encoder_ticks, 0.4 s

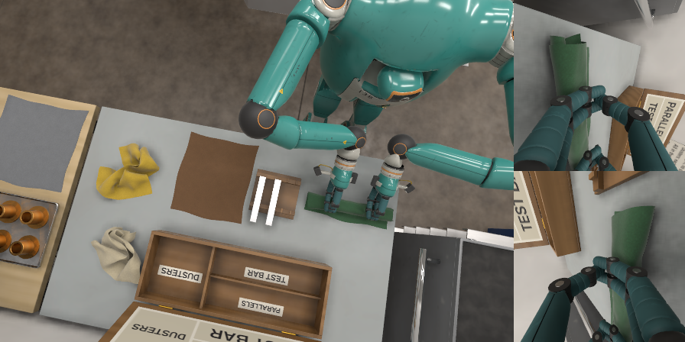R joints 93 42 -102 123 17 -88 -61, 496 -71 894, 83 1 -56, -56 1 -83, 0, tips 0 0 143, 12 -1 144, -12 0 144. L joints 90 41 -99 123 -165 90 116, 494 64 895, 84 -1 -55, 55 -1 84, 0, tips 0 0 143, 12 0 144, -12 1 144. Torso joints 470. Base. Camera 577 -295 1804, -16 -3 -99, -20 98 0
3101,2521,889,3450,2246,1050,1356,0,0,0,143,12,-1,144,-12,0,144,3067,2511,923,3450,176,3070,3367,0,0,0,143,12,0,144,-12,1,144,470,0,0,2048

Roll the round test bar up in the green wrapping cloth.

3103,2521,891,3414,2247,1083,1342,0,0,19,130,12,-15,136,-12,-14,136,3069,2514,927,3414,179,3036,3352,0,0,-20,130,12,14,136,-12,12,137,469,0,0,2048
